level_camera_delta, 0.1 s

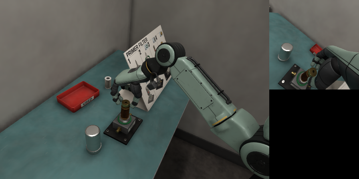R 8 486 524, 0 100 -1, -91 1 42, 36, tips 19 28 149, 31 84 150, 8 84 150, -14 49 79. Camera 636, 5 63 78, 100 -9 0

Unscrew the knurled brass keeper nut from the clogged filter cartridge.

R500500499501529500499t500500500i500500500m500500500r500499501
